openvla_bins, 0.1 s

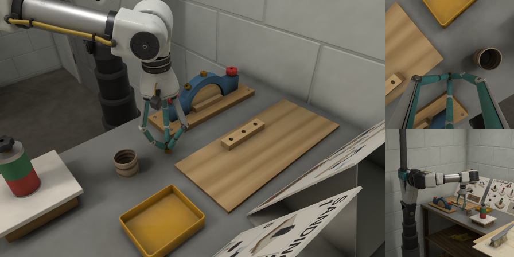R -63 36 741, 5 79 61, -88 -26 40, 5, tips 0 -9 199, 7 5 199, -8 4 199. Camera 517, -4 -79 -62

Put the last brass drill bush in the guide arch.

125 125 127 127 131 116 2 128 128 128 128 128 128 128 128 128
